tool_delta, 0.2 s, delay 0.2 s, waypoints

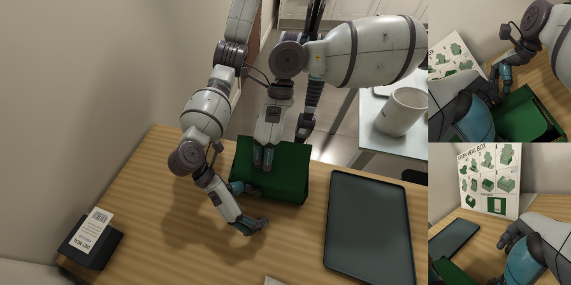R 50 605 218, 75 65 14, 6 14 -99, 60, tips 22 18 153, 30 98 155, 6 98 154. L 82 519 352, 1 100 3, 28 -3 96, 73, tips 21 -10 153, 30 -103 154, 6 -104 154. Base. Camera 1500, -10 79 60, 99 13 0

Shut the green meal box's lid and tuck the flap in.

R499501500500500500501t500500500 L500500508506500500483t502494501i500500500m500500500 B500500500
